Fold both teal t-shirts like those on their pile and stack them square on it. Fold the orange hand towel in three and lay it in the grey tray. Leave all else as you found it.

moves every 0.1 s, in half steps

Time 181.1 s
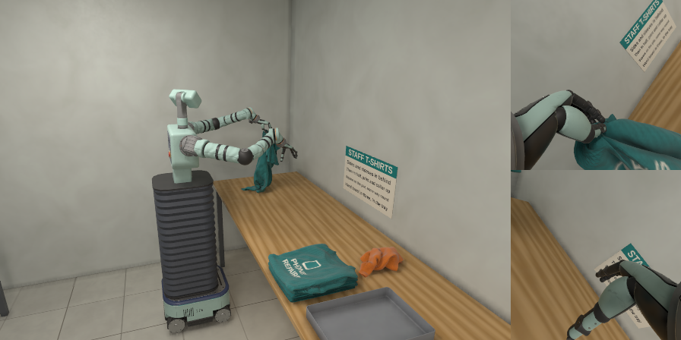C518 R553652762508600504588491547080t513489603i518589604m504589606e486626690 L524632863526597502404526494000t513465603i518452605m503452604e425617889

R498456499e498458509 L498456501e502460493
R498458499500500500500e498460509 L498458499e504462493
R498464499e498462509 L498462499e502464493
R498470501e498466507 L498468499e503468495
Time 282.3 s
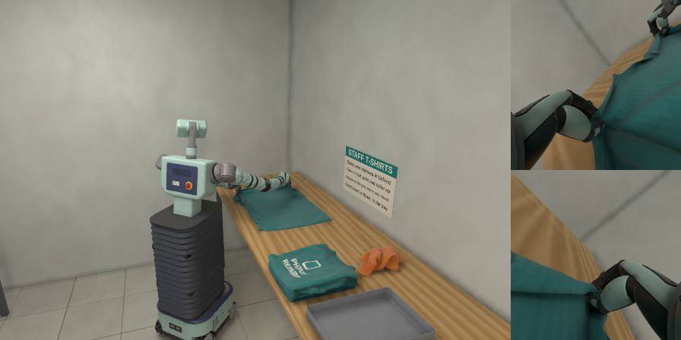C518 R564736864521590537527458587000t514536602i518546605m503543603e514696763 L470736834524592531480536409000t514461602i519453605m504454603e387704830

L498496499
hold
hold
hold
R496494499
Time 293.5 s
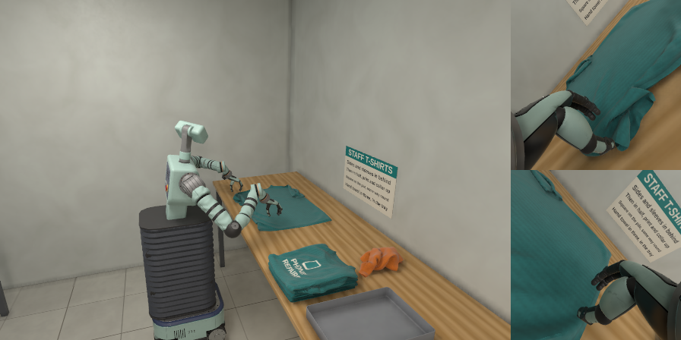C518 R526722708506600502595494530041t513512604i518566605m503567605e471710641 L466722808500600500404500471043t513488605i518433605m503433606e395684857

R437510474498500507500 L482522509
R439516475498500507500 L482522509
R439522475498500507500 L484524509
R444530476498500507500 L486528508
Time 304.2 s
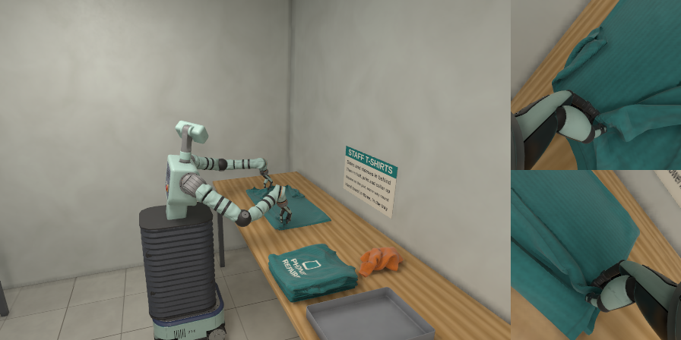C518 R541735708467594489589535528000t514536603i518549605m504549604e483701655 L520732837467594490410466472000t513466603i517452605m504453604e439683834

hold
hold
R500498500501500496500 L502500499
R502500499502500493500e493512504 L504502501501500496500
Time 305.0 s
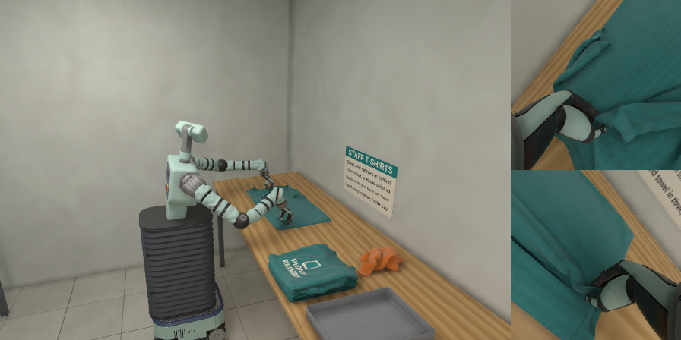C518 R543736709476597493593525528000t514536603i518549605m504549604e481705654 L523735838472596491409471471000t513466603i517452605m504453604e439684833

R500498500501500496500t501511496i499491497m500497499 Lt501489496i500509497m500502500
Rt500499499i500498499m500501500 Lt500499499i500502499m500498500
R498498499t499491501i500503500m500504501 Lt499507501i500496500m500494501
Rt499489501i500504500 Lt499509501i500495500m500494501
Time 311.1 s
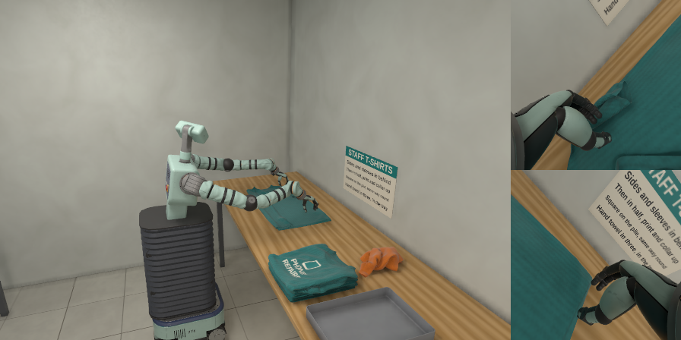C518 R583721721513599504595486529041t512512604i518566605m503566605e492688674 L551721827506600502405506470026t513480605i518441605m503441605e451678819

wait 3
R494496500 L493496498
hold
L494496500
hold
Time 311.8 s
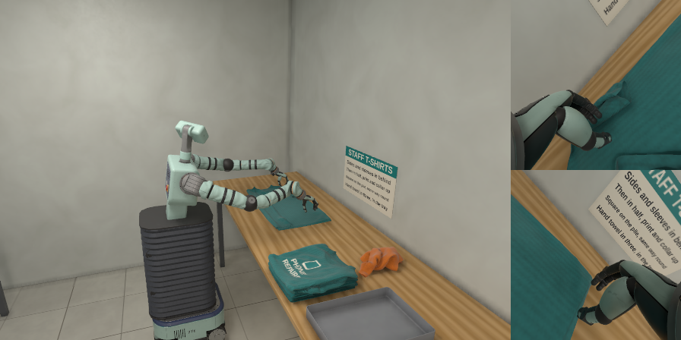C518 R583721721513599504595486529041t512512604i518566605m503566605e492688674 L551721827506600502405506470026t513480605i518441605m503441605e451678819

hold
B501500500
B508499500
B520497499
B533496499
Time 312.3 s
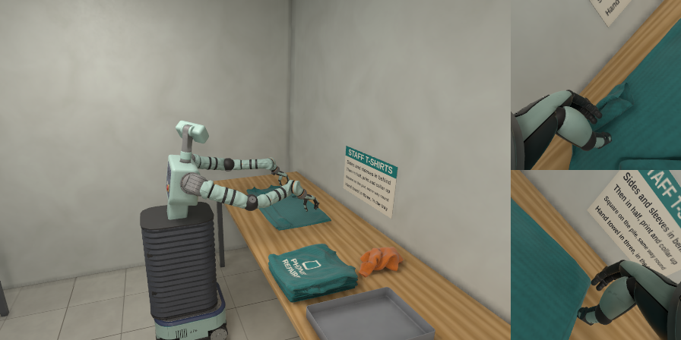C518 R586719721514599504595485529041t512512604i518566605m503566605e496688675 L553720827507600502405507470026t513480605i518441605m503441605e455678819

B541495499
B543494499
B540494500
B532496500
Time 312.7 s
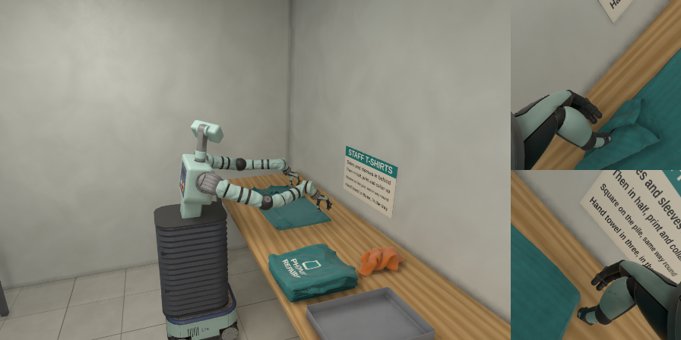C518 R607722725513599504595487529041t512512604i518566605m503566605e514688677 L574722830505600502405506471026t513480605i518441605m503441605e473678823

B519498500
hold
hold
hold
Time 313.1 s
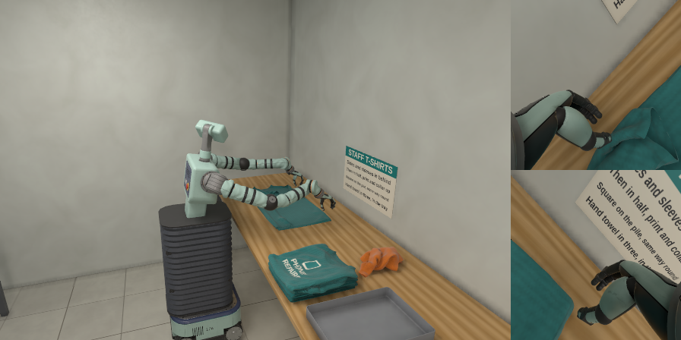C518 R610720725514599504595486529041t512512604i518566605m503566605e519689677 L578721831506600502405507471026t513480605i518441605m503441605e478679825

hold
hold
hold
hold
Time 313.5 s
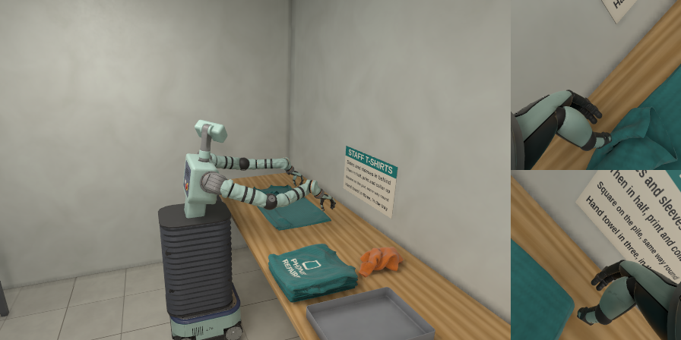C518 R610721726513599504595486529041t512512604i518566605m503566605e519688678 L578721831506600502405506471026t513480605i518441605m503441605e478678824

hold
hold
hold
R498504501 L498504499e506508490
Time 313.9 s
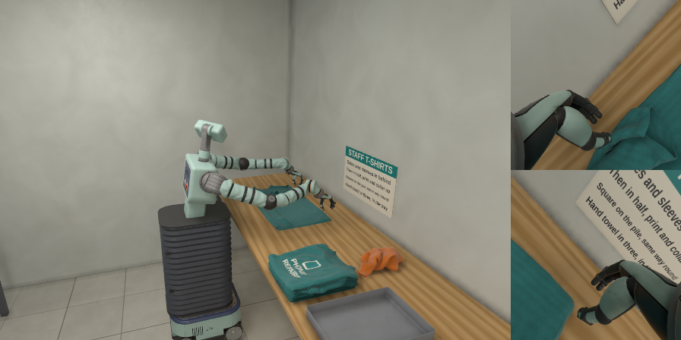C518 R610721725513599504595486529041t512512604i518566605m503566605e519688678 L578721831506600502405506471026t513480605i518441605m503441605e478678824

R498520501e502530514 L498520499e508536490
R498538499e502560516 L497538497e509566493
R498544499501500502500e506570513 L496544499501500502500e508580498
R498534501e507570510 L496534501e508580500
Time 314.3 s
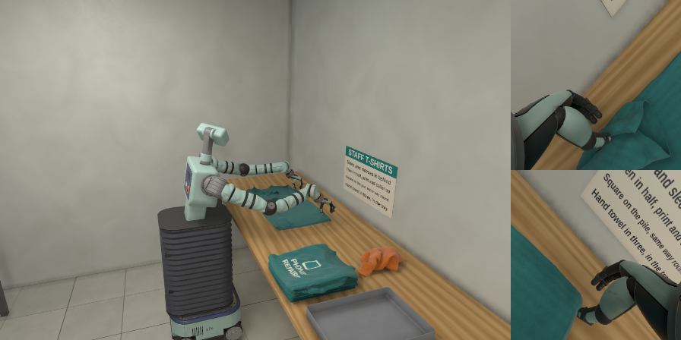C518 R610729725512599505595487529041t512512604i518566605m503566605e519700680 L578729831505600502405506471026t513480605i518441605m503441605e479691824

R498514499499500498500e507556510 L496516499e508564498
R495494497e501528512 L496494499501500498500e506532490
hold
R494492500
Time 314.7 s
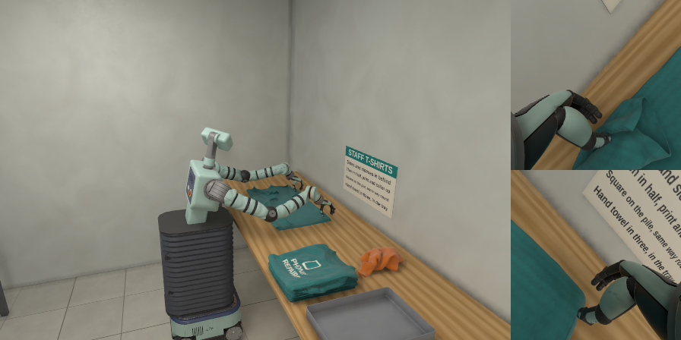C518 R610730725513599505595486529041t512512604i518566605m503566605e519708681 L578731831506600502405507471026t513480605i518441605m503441605e479701823

hold
hold
R499500502i500501500m500501500 L491500496t500502500i500499500m500499500
R499500504499500502500t500499500 L482498495t500503500i500498500m500498500
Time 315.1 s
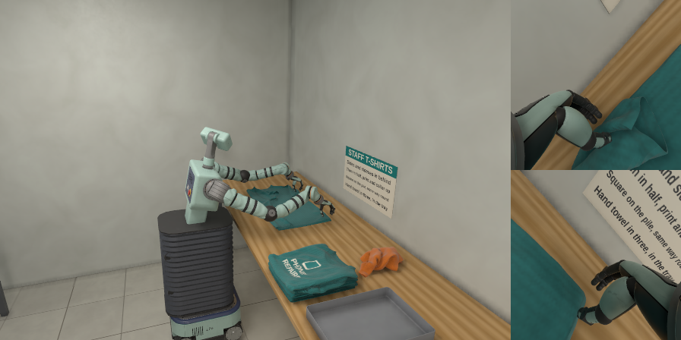C518 R610731725513599504595486529041t512512604i518566605m503566605e519708682 L577731831506600502405506471026t513480605i518441605m503441605e479702823

R500502508497500505500 L473500493t500504500i500496500m500496500
R501508510498500507500 L469504492t500502500i500498500m500498500
R503512510498500509500 L469510492t500502500i500498500m500498500
R503516510498500509500 L471514492
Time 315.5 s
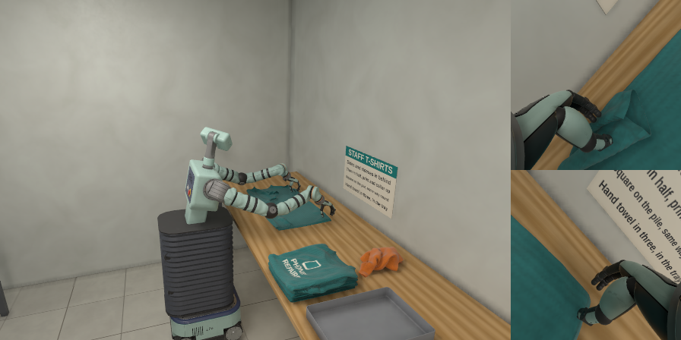C518 R611733727509600503595491529043t512511604i518567605m503567605e521704685 L572732829506600502405507471033t512483605i518438605m503438605e474708826

R500522508496500507500 L478520494m500499500
R499522504498500507500 L486524495
R498518501499500504500 L493520496
R496510501499500502500 L495512497
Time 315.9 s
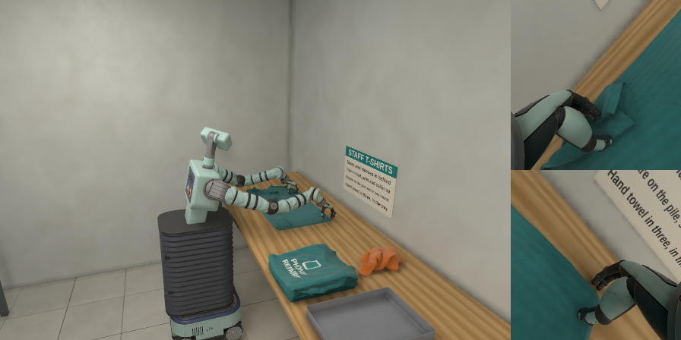C518 R612739729502600501596498529043t512511604i518567605m503567605e522701689 L568738828506600502405507471034t512484605i518437605m503437605e471712826

R496504499 L496504499
L498500501499500498500
L498500501
Rt501499500
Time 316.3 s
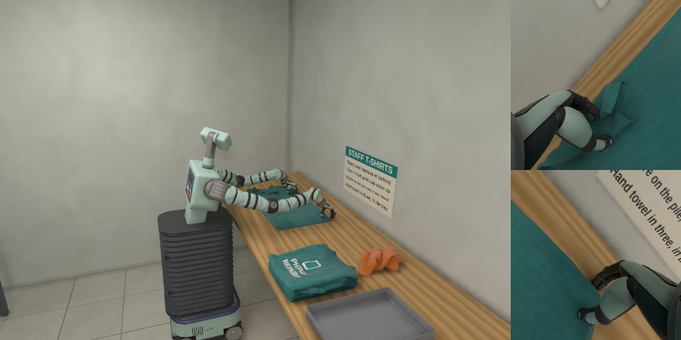C518 R612739729502600500596498529043t512512604i518567605m503567605e522700690 L568738828507600502405507471035t512484605i518437605m503437605e470712827

hold
Li500500501
hold
R495500497t501499501 L498498501501498502500
R493502498502500499500t501502500i500499500m500499500 Lt500497500i500502500m500501500
R493502496t501507500i500495500m500497500 Lt501493499i500505499m500502500
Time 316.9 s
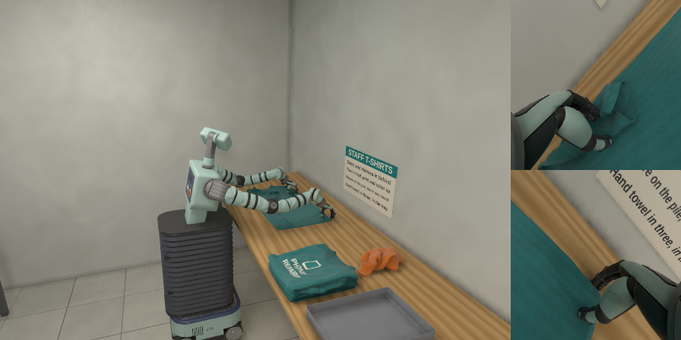C518 R611739729502600501596498529041t512513604i518567605m503567605e522700690 L568738828507600502405507470033t512483605i518438606m503437605e471712826

R493502496t500502500i500497500m500496500 Lt501487498i500509498m500504499
R493502498t500506500i500496500m500498500 Lt502482495i500513496m500507498
R493502498t500501500i500499500m500498500 Lt501483495i499512497m500507498
R493502498t500503500i500497500 Lm500506499
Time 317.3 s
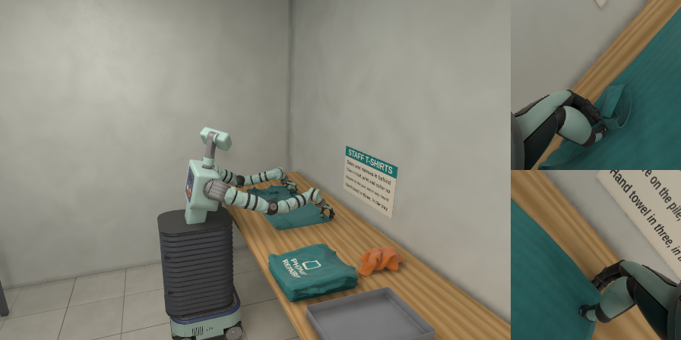C518 R610739729501600501596498529034t512517604i518563605m503564605e521702689 L568739828506600502405507470005t514465600i517450603m503444603e471712826

R493502498t501511498i500492499m500495499 Li500505499m500504500
Rt502518496i499488497m500493498 Lt500498500i500503500
R493502498t502519495i499488497m500492498 Lt500498500i500504499m500503500
R493500498t501515496i500491498m500493499 Lt500499501i500503500
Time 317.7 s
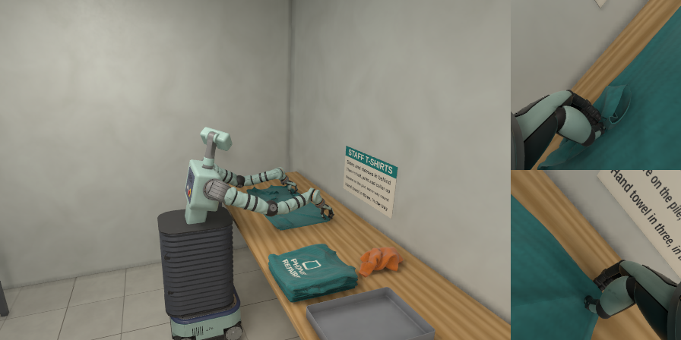C518 R610740728501600501596498529008t514533601i517551603m503556604e521703688 L568739828506600502405507470002t514464600i517451603m503447603e471712826

Ri500494499m500494499 Lt500498500i500504499
R493496498t500506498i500495499 Lt500499500
Rt500506498i500494498m500495499 Lt500495499i500505499m500503500
R493496498t500507498i500493498 Lt500496499
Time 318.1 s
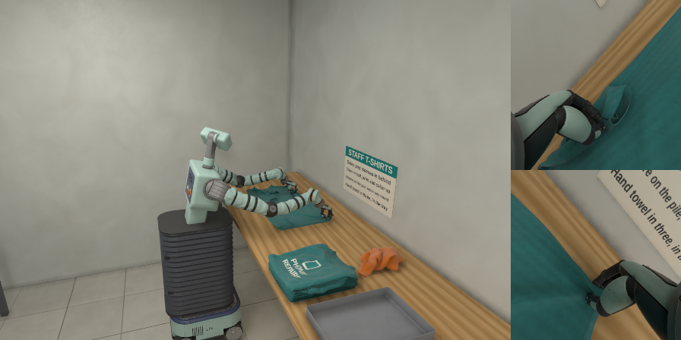C518 R609740728502600501596498529002t514535600i517549603m503551603e521704687 L568738828506600502405507470000t514464601i517452604m504450603e471712826

R493496498t500507498m500496500 Lt501492497i500508498m500504500
R493498498t500508498i500492498 Lt501491496i500509497m500503499
R493498498t500509497i500491497m500496499 Lt501490496i499510496m500503499
R493498498i499490497m501495498 Lt501489496m500503499
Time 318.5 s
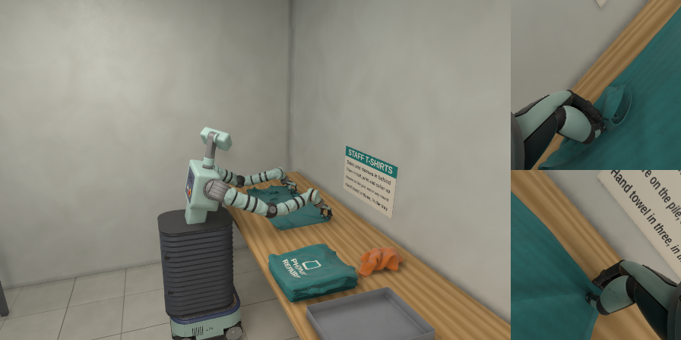C518 R608740728502600501596498529001t515536601i518549604m503550604e520705687 L568738828506600502405507470000t514463601i517452604m503452603e471712826

R493498498t500510496
R493498498 Li500511496
R493498498m500495499 Lt502489495m500503499
R493498498i500489496
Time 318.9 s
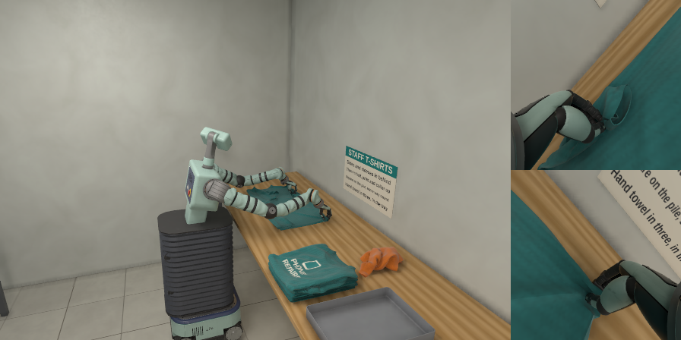C518 R608740728502600501596498529001t514536602i517549604m504549604e520706686 L568738828506600502405507470000t514463602i518452605m503453603e471712826

hold
Rt501512495m500495498 Lt501488495
hold
Lm500502500
Rm500495498 Li499512496
Ri500489496 L498498499i499512495m501503499
Lt501487494i499513495
hold
Ri499489496 Lm500503499
hold
Rt500513495
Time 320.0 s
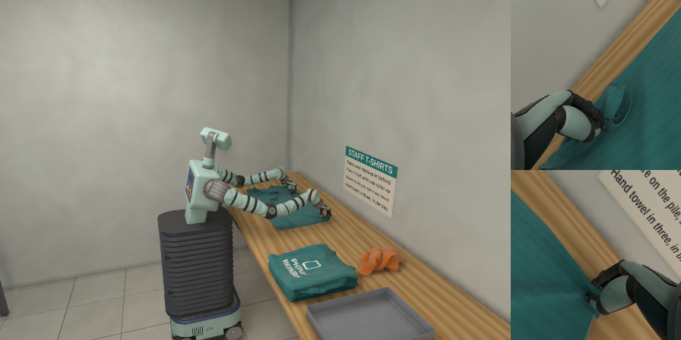C518 R607740727502600501596498529001t515535602i519548605m503548604e520706686 L568738828506600502405507470000t514463602i519453605m504455603e471712826

Rm500494498 Le502482516
Ri498488496 Le501464535
Ri498488495 L498498499e501454539
Rt500514494 Le504448536
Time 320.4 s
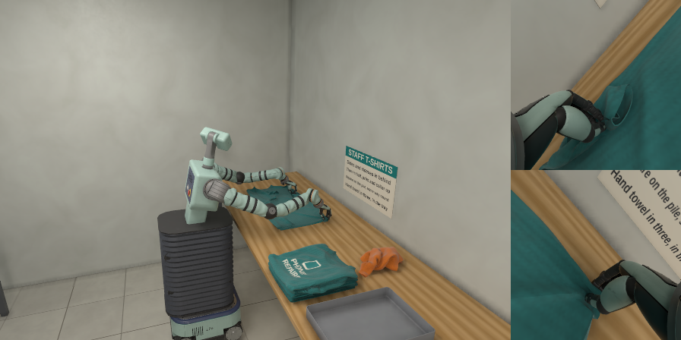C518 R607740728502600501596498529000t514535602i517548605m503548605e520706686 L568738828506600503405507470000t514463602i519453605m504455603e470706833

Ri500487495m501494497 Le505446532
Le507446525
Le509444518
Le510444512
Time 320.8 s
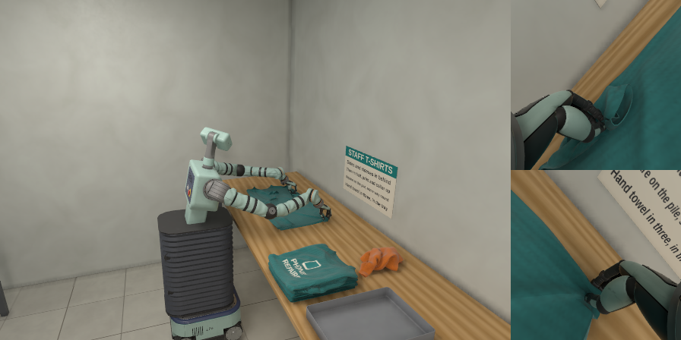C518 R608740727502600501596498529000t515535602i519548605m504548605e520706686 L568738828507600503405507470000t514463602i519453605m504455603e471694840

Le510460506
hold
hold
hold
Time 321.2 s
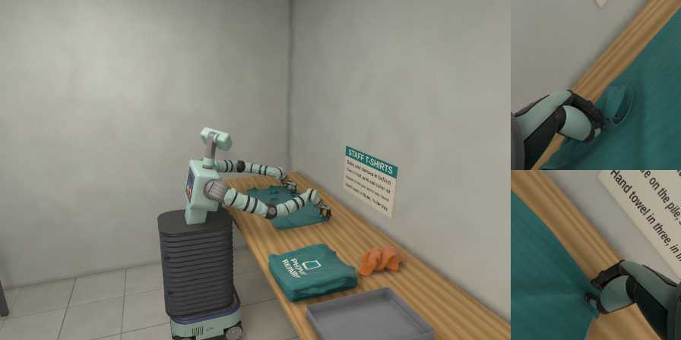C518 R607740728502600501596498529000t515535603i519547605m504548605e520707686 L568738828506600502405507470000t514463602i519453605m504455603e471688841

hold
hold
Re506488492
Re513476478
R498498499e515468471
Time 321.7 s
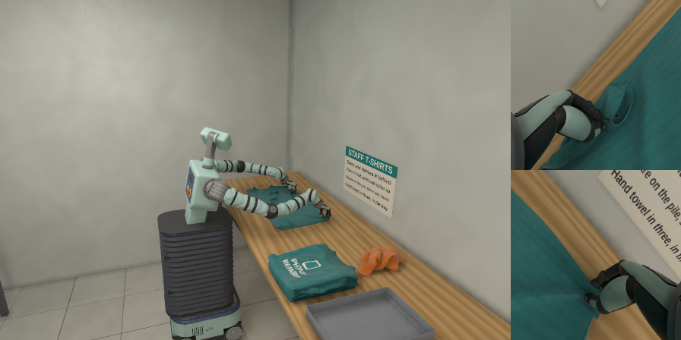C518 R607740728502600501596498529000t515535603i519547605m504548605e521705683 L568738828506600502405507470000t514463602i519453605m504455603e471688841

Re515466473
R498500499500498500500e514464477
Re514460484 L498498501
Re511458489
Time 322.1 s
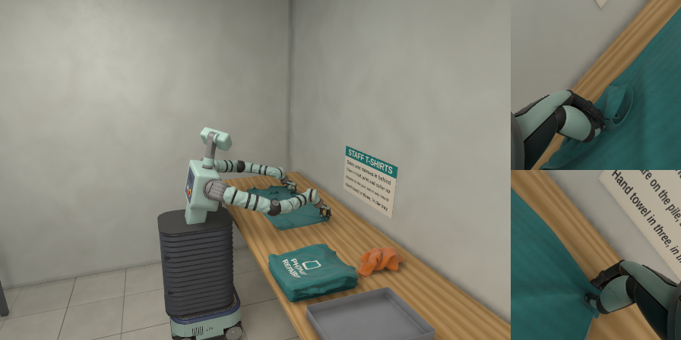C518 R607740728502600500595498530000t515535603i519547605m504548605e524697676 L568738828506600502405507470000t514463602i520453605m504455603e471688841

Re510458493
Re511458495
Re508464500
R497500497
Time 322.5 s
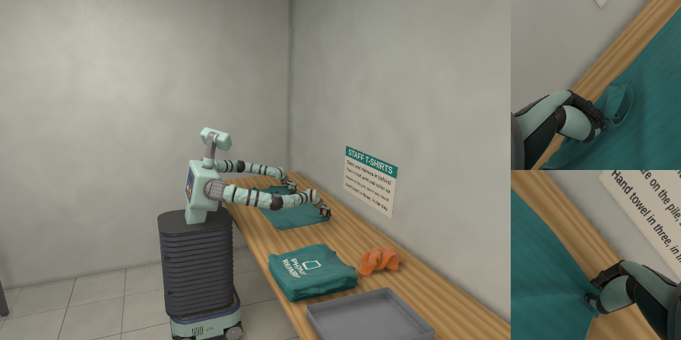C518 R607740728502600501595498530000t515535603i520547605m504548605e527688674 L568738828506600502405507470000t514463602i520453605m504455603e471688841

hold
hold
hold
R498496499 L500488500
R496492499 L501474502
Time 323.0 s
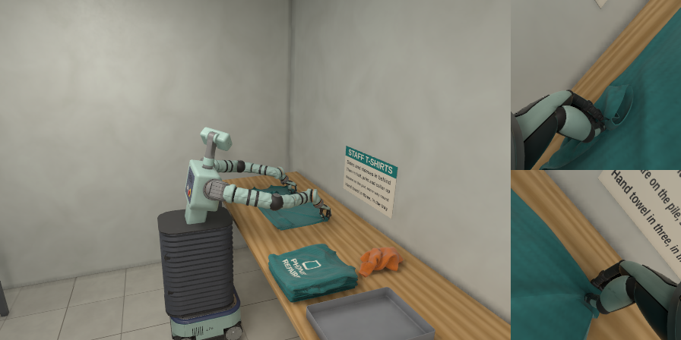C518 R607740727502600501595498530001t515535603i520547605m504548605e527687673 L568738828506600502405507470000t514463602i520453605m504455603e471688841

R496488499 L502460506
R494482500501502498500 L502450508500502500500
R491478498t500515494 L500446508
R491478498499500498500 L496446509
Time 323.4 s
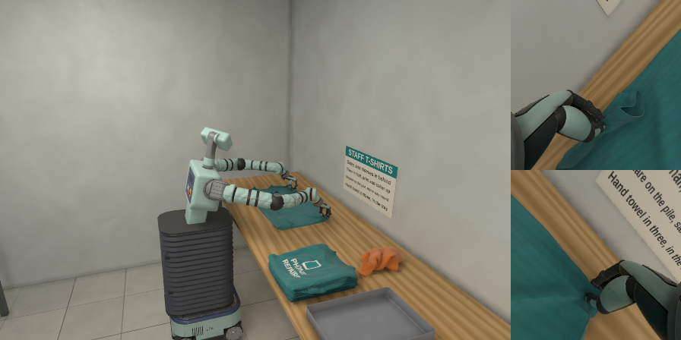C518 R607738727503600501596497529001t515535603i520547605m504548605e527686671 L569730830506600502405507471000t514463602i520453605m504455603e471683842

R491480498499500498500 L495446512499500498500
R489480497501500496500 L493448512
R486478495503498495500m500493497 L489450513501500498500
R484478494503500495500 L485450514503500495500
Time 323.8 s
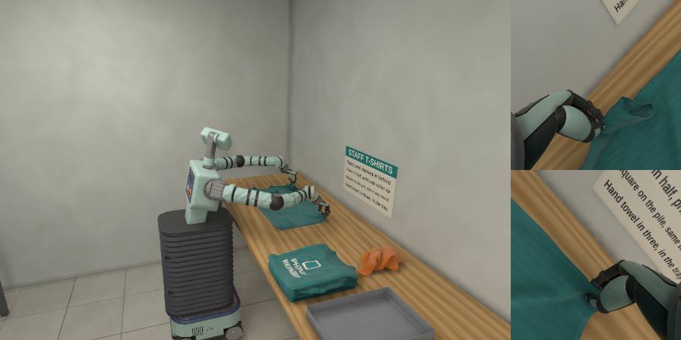C518 R605733727506600502595494530000t515535603i520548605m504548605e526684667 L568717833508600502405508471000t514463602i520453605m504455603e470679845

R478478494502500493500 L478452512500500494500
R471478492502500493500 L472458510500500494500
R468480490502500493500 L460468505502500493500e468482527
R468484490502500493500 L452476499502500493500
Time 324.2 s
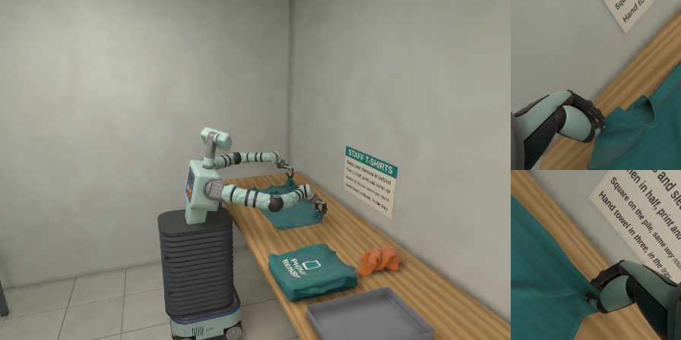C518 R600729725511599503595488529000t515535603i520548605m503548605e525683659 L562709835513599504405514471000t514463602i520453605m504455603e463674851

R470490490503500495500e493494475 L449486495501500496500
R471496492503500495500 L448496494501500496500
R475498492500500494500 L448502492501500496500
R477498492501500496500 L448506492501500498500
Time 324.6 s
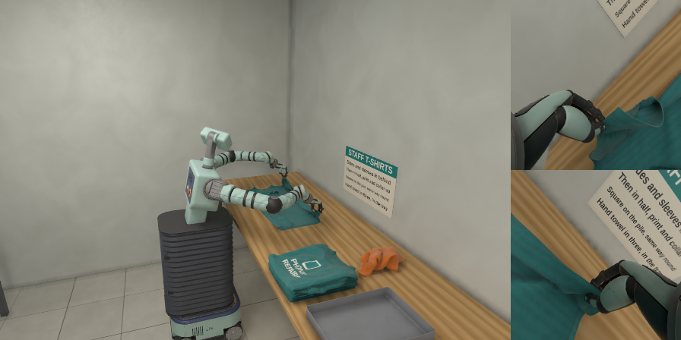C518 R594728723516599505594483529000t515535603i520548605m503548605e523682653 L551707834518598505406518471000t514463602i520453605m504455603e453673857

R477498492503500495500 L450510491501500498500
R476498494502498493500 L449512489501500496500
R475500492503500495500 L451516489501500496500
R477502492501500496500 L454522490
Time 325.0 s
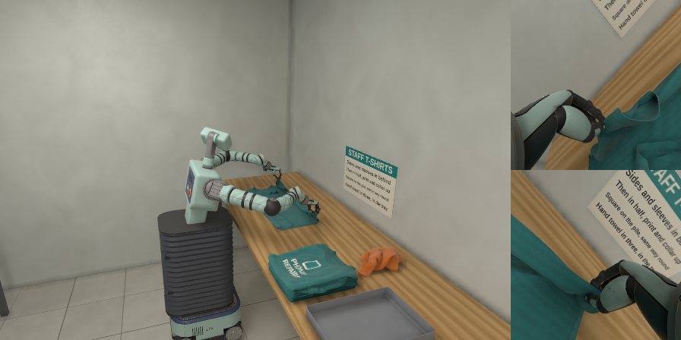C518 R589728722521598507593478529000t515535603i520548605m503548605e521683648 L541711832521598506407522471000t514463602i520453605m504455603e445673861

R478506494501500496500 L456528491501500496500
R478510494501500496500 L460530490
R479510493501500496500 L462534492501500496500
R479512493503500495500 L465536493501500496500
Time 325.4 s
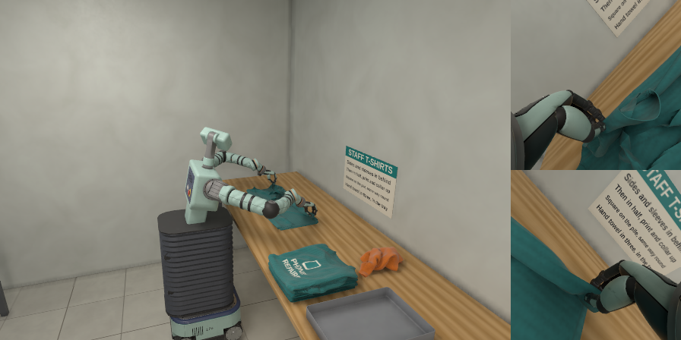C518 R585731721524597507592475528000t515535603i520548605m503548605e519685644 L532718830525597507408526471000t514463602i520453605m504455603e438676863

R481512493503500495500 L469538492501500496500
R484512494501500496500 L473538493
R487510497 L480530495501500498500
R491506498 L486520495
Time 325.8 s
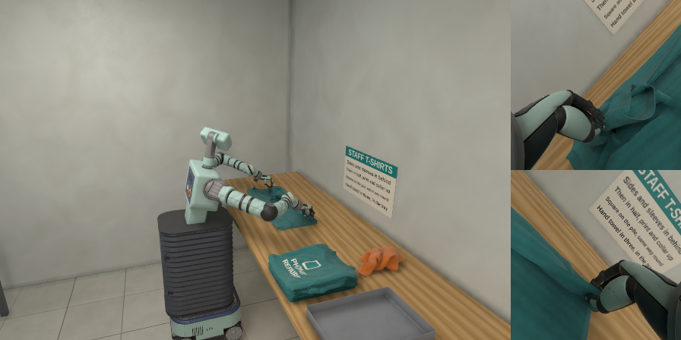C518 R582734720527596508592472528000t515535603i520548605m503548605e517688642 L526726829527596508408528472000t514463602i520453605m504455603e434680864

L493508498
L496500499
hold
R498498499501500498500
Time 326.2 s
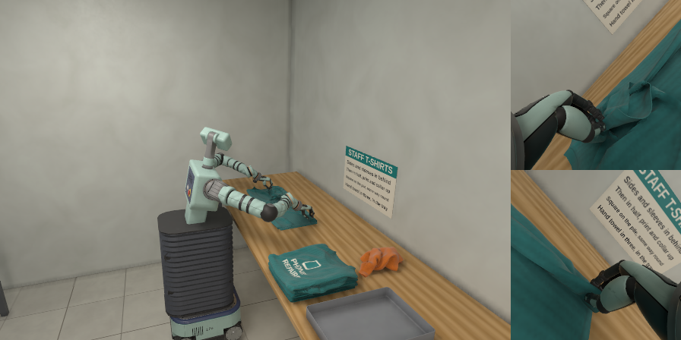C518 R582734720527596509592471528000t515535603i520548605m503548605e517688642 L525728829527596508408529472000t514463602i520453605m504455603e433680864

hold
R499496498500500500500t500515493
hold
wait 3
L500498500
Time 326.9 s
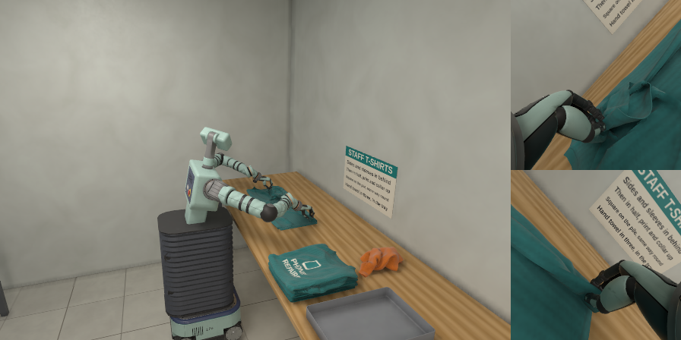C518 R582734720528596509592471528000t515535603i520548605m503548605e517688641 L525728829527596508408528472000t514463602i520453605m504455603e433680864

R500498500 L502498501
hold
hold
hold
R498498499 L494500500
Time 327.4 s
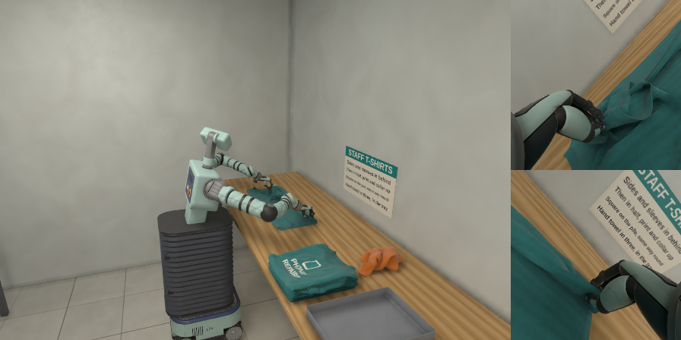C518 R582734720528596509592471528000t515535603i520548605m503548605e517688642 L526728829527596508408528472000t514463602i520453605m504455603e433680864

R496500499499500502500 L490504501501500502500
R496502499498500507500 L486508502499500504500
R495504497498500509500 L481510505498500507500
R493504498496500509500 L479510506498500507500
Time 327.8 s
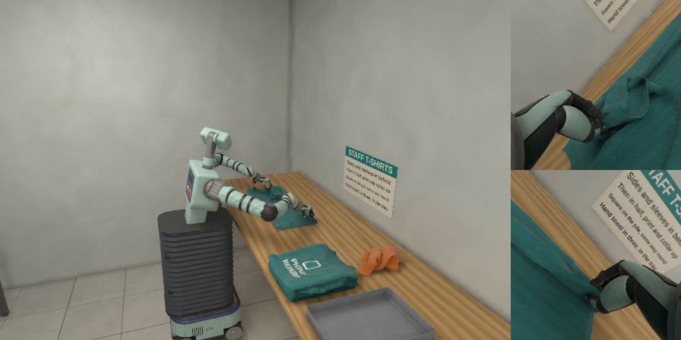C518 R581736720523597508593475528000t515535603i520548605m503548605e517688642 L523730830524597507408525471000t514463602i520453605m504455603e432680865

R493502498496500507500 L480510503498500507500
R495500497498500507500 L484508502
R498500499t500515494 L490504501501500502500i497512495
Rt499511496i497490496m500495498 L494500502501500502500t500492497i498509497m500501500
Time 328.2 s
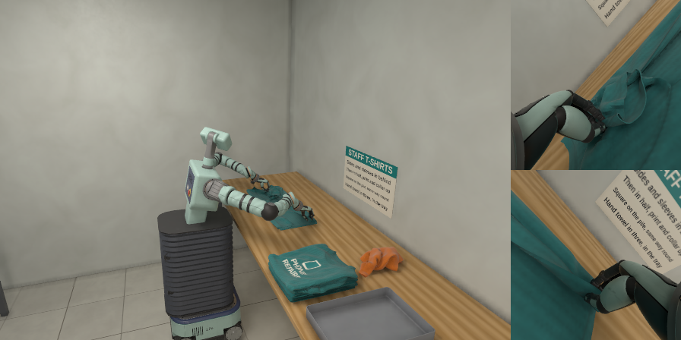C518 R580737719519598505594481529000t515535603i520548605m503548605e518687643 L520732831521598506407522471000t514463602i519453605m504455604e430679865

R498498499t498501500i498498499m500500499 Lt500502501i498501499m500497501
Rt498492501i499504500m500505500 Lt500510502i500495500m500493501
Rt499491501i500505500 Lt500512502i499494500m500493501
Rt499491501i500505500m500505500 Lt500511502i500494501
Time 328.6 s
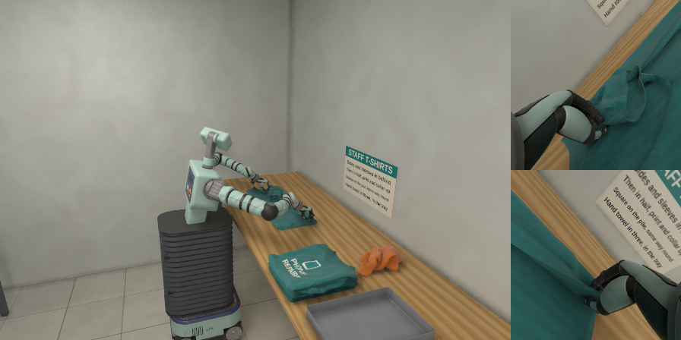C518 R580737719519598506594481529009t513529604i518550605m503551605e518687643 L520733831521598506407522471007t513470604i518450605m504449605e430679865

Rt499496501m500502500 Lt500505501i500497501
Ri500501500
Rt500498500i500503500m500503500 Lt500502500i500498500m500498500
Rt500497500 Lt500503500i500497500m500496501
Lm500497500
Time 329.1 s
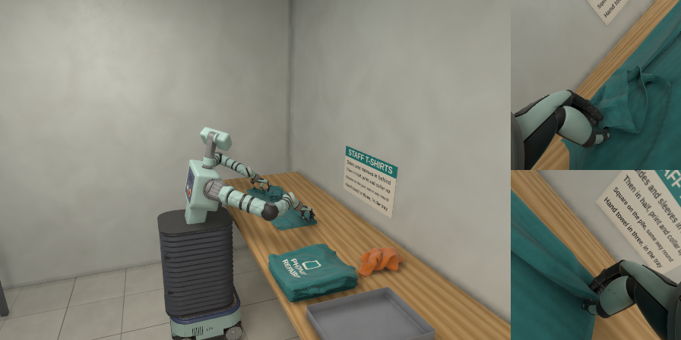C518 R580737719519598505594481529018t512524605i518555605m503555605e518687643 L520733831521598506407521471018t513476605i518445606m504446605e430679865

hold
Rt500498500i500502500m500502500 Lt500501500i500499500m500499500
Rt500496500i500504500m500504500 Lt500504500i500496500m500496500
hold
hold
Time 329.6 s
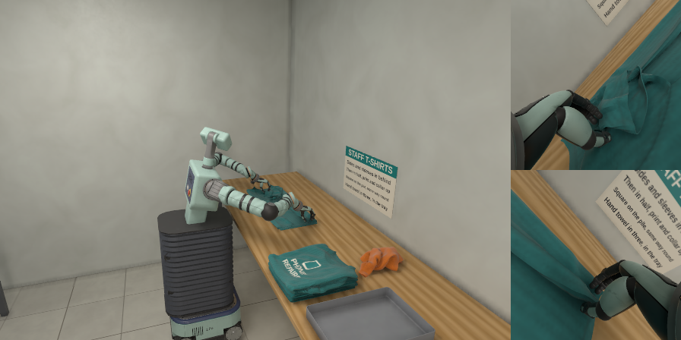C518 R580737719519598506594481529026t512520605i518559605m503559605e518687643 L520733831521598506407521471026t513480605i518441606m503441605e430679865

hold
hold
R498496499501500502500i500501500 L498498499t500501500i500499500m500499500
R493498498498500507500 L493498498499500504500
R486498495497500511500m500501500e505484505 L486498495498500509500t500501500m500498500
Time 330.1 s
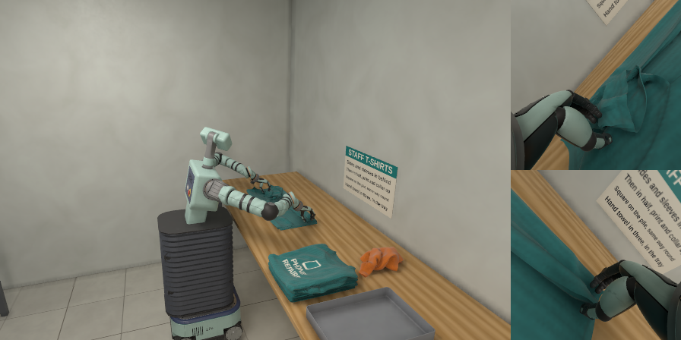C518 R580737719516599505594483529029t512519605i518560605m503560605e518687643 L519733831519598506406520471029t513482605i518439606m503440605e430679865

R475500492495500518500 L473498493495500512500t500501500
R463500487493500521500 L460494490495500514500m500499500
R455498486495500518500 L462484490495500514500
R450498485497500511500 L474474489495500514500t500499500i500501500m500502500
